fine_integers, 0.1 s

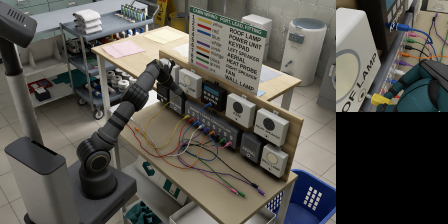R 653 -8 210, 70 12 -70, -25 -88 -40, 2, tips 14 28 104, 13 49 105, 6 37 55. Base. Camera -546 -762 1054, 68 48 -56, 57 -82 -1
65297,-837,20958,-25982,5641,-10276,232,1352,2780,10416,1326,4850,10548,565,3694,5490,0,0,0

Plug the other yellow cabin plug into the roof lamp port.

65914,-855,20909,-25984,5641,-10277,32,1358,3293,10313,1389,4242,10365,562,3740,5453,8,-12,2
